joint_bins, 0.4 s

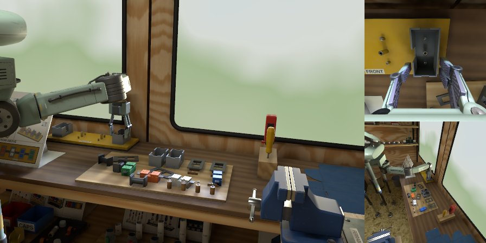R joints 29 101 -98 72 -77 86 25, 843 72 70, 0 0 -100, 29 -96 0, 65. Torso joints 614. Base. Camera -356 -970 529, 84 49 -24, 52 -86 4

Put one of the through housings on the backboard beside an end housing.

136 136 134 130 134 136 123 54 128 128 128 128
